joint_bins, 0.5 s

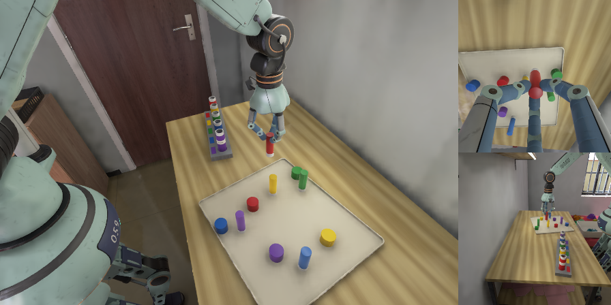R joints -6 36 91 -1 47 27, 543 56 169, 1 0 -100, 94 -35 1, 16, tips 0 -15 146, 15 9 146, -14 8 146. Torso joints 310. Base. Camera 328 -394 551, 16 74 -66, 95 -30 -11

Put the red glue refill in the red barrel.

83 131 120 124 136 175 2 128 128 128 128 128 128 128 128 128 128 128 128 128
